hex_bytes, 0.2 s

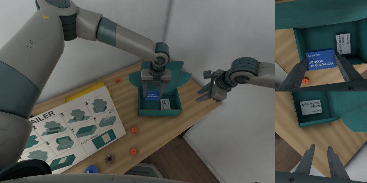R 325 538 369, -10 96 26, 35 -21 91, 35. L 79 551 390, -1 100 -1, 100 1 0, 73. Base. Head 5 53. Camera 1487, 0 80 60, 100 0 0

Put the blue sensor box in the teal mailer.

7FD804804800800800BA07FB80F811800800800793800800800800800
